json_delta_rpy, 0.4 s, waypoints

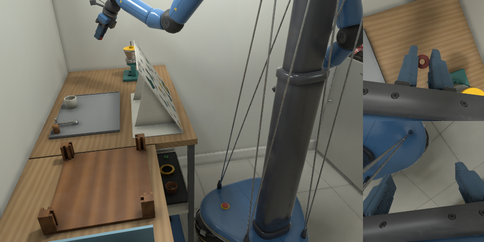R 143 -215 722, 10 0 -100, 76 -64 7, 94. L 614 620 1110, 37 44 -82, 76 -65 0, 21. Base. Camera -867 738 1420, 82 -30 -49, -35 -94 -2

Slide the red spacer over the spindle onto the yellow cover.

{"right": {"position": {"x": -0.7, "y": 0.1, "z": 0.2}, "rotation": {"roll": 0.0, "pitch": -0.1, "yaw": 0.0}}, "left": {"position": {"x": -1.1, "y": 0.2, "z": 0.6}, "rotation": {"roll": 0.0, "pitch": -0.1, "yaw": 0.0}, "grip": 0.00}, "base": {"forward": 45.5, "left": -5.6, "turn_left": 0.0}}
